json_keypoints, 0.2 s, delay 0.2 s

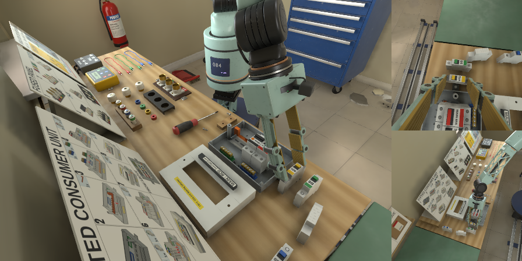R 875 488 76, 19 36 -91, 88 -47 0, 61. Base. Camera 1275 465 534, -63 -39 -67, -44 89 -10
{"arm": {"points": [852.3, 445.1, 185.4, 839.3, 507.6, 75.9, 911.1, 469.4, 75.8]}, "base": [0.0, 0.0, 0.000]}

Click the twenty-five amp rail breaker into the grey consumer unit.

{"arm": {"points": [852.1, 445.3, 185.5, 847.1, 503.5, 75.9, 902.9, 473.7, 75.9]}, "base": [0.0, 0.1, 0.000]}
